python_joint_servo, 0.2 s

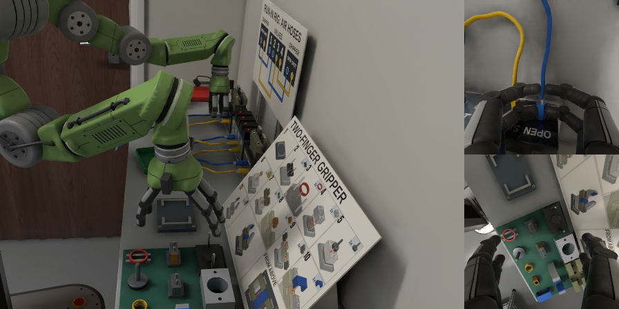R joints 39 -40 81 82 116 161 104, 357 -379 137, 15 4 -99, 85 -52 11, 126, tips 18 -74 147, 18 74 147, -18 74 147, -18 -74 147. L joints 11 47 4 44 148 121 28, 650 268 33, -2 -17 -98, 17 97 -17, 3, tips 19 10 129, 18 -8 130, -18 -12 129, -18 12 129. Torso joints 747. Base. Camera 185 -992 642, 34 80 -49, 94 -34 10
right.servo_j([0.678, -0.699, 1.414, 1.431, 2.028, 2.815, 1.824])
right.gripper.move(0.126)
right.move_thumb(0.018, -0.074, 0.147)
right.move_index(0.018, 0.074, 0.147)
right.move_middle(-0.018, 0.074, 0.147)
right.move_ring(-0.018, -0.074, 0.147)
left.servo_j([0.196, 0.822, 0.072, 0.765, 2.585, 2.114, 0.493])
left.gripper.move(0.003)
left.move_thumb(0.019, 0.010, 0.129)
left.move_index(0.018, -0.008, 0.130)
left.move_middle(-0.018, -0.012, 0.129)
left.move_ring(-0.018, 0.012, 0.129)
torso.move(0.747)
base.move(0.000, 0.000, 0.000)

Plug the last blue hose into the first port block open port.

right.servo_j([0.677, -0.698, 1.413, 1.430, 2.028, 2.815, 1.825])
left.servo_j([0.196, 0.822, 0.071, 0.764, 2.586, 2.112, 0.493])
left.gripper.move(0.025)
left.move_thumb(0.019, 0.021, 0.131)
left.move_index(0.018, -0.021, 0.131)
left.move_middle(-0.018, -0.020, 0.131)
left.move_ring(-0.018, 0.021, 0.131)
